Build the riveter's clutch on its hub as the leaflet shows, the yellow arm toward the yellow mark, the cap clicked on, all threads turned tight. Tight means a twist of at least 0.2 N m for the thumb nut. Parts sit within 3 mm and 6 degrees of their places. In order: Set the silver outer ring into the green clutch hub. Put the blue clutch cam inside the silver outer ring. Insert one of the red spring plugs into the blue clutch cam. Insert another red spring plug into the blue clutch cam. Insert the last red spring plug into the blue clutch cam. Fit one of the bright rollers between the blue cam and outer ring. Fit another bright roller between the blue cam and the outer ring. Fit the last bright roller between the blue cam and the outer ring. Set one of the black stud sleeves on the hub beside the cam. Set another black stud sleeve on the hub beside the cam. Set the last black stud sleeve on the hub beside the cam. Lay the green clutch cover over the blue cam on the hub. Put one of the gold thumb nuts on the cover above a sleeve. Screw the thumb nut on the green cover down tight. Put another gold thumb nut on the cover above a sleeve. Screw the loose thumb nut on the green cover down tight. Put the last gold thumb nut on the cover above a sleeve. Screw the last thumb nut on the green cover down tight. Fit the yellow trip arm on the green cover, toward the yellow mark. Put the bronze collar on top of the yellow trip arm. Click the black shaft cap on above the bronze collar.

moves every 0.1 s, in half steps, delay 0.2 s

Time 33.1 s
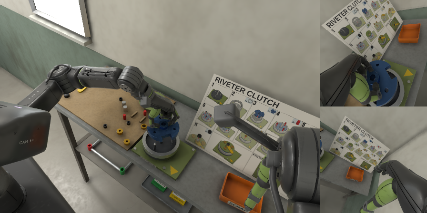C543 R553585301499600499567501575096t515488623i521606624m504606625r487607622l472604602e525575218 L512643380506598480405499468016t517475608i517434609m506455562r490457556l478458551e419621410

L496492499502494500500
L496492501502492498500
L496492501500492498500
L496492501500492500500
L496492499502492500500
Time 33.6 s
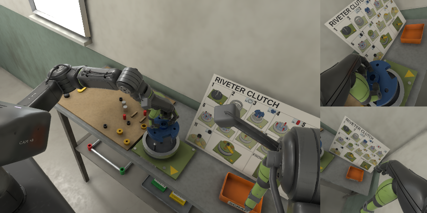C543 R553585301499600499567501575096t515488623i521606624m504606625r487607622l472604602e525575218 L512643380508598480408500462016t517475608i517434609m506455562r490457556l478458551e419621410

L496490499502492500500
L496490499500494500500
L496490499500494500500
L494492501502492500500
L494492501502492500500
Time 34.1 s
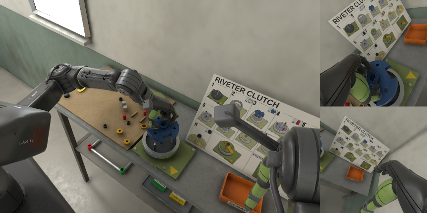C543 R553585301499600499567501575096t515488623i521606624m504606625r487607622l472604602e525575218 L512643380509598481410500456016t517475608i517434609m506455562r490457556l478458551e419620410

L496494501
L496498499500498498500e498496500
L496502499e498500500
L496502501e498502500
L496502501e500502500
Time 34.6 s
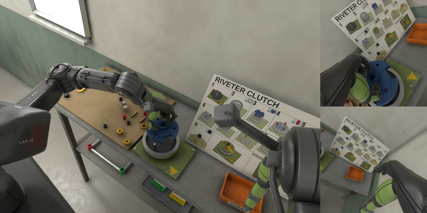C543 R553585301499600499567501575096t515488623i521606624m504606625r487607622l472604602e525574218 L511645380511598483412501452016t517475608i517434609m506455562r490457556l478458551e419620410

L496500501e500502500
L498500498e500500500
L498502498
L496500499
L496502499
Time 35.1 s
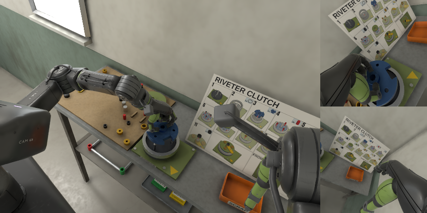C543 R553585301499600499567501575096t515488623i521606624m504606625r487607622l472604602e525574218 L511648380511598482412501452016t517475608i517434609m506455562r490457556l478458551e419621410

L496502499i504519488r500499499
L496502499
L496502499
L496502499
L498500498
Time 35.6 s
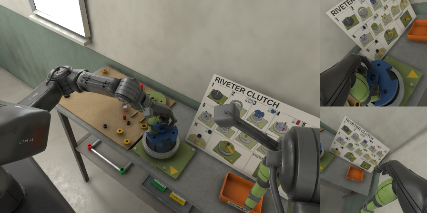C543 R553585301499600499567501575096t515488623i521606624m504606625r487607622l472604602e525574218 L511650380511598482412501452015t516475608i520434609m506455562r490457556l478458551e418623411

hold
hold
hold
L496490499500492500500
L496490499502478500500
L496492499502478500500
